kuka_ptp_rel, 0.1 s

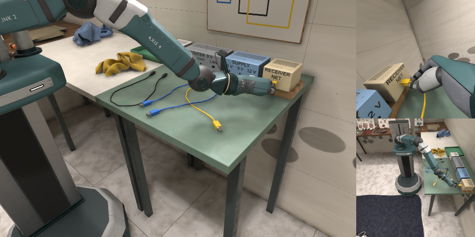R joints -47 71 66 -30 70, 597 626 53, 7 90 -44, 99 -4 9, 0, tips 15 38 124, 16 54 126, 6 45 63. Torso joints 615. Base. Camera 867 -57 417, -59 58 -56, 73 68 -7

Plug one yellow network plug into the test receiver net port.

GRIP(2.5)
SET_thumb({thumb_x -1.0, thumb_y -9.1, thumb_z 2.0})
SET_index({index_x -2.1, index_y 14.0, index_z 3.0})
SET_middle({middle_x 0.0, middle_y 1.0, middle_z 2.0})
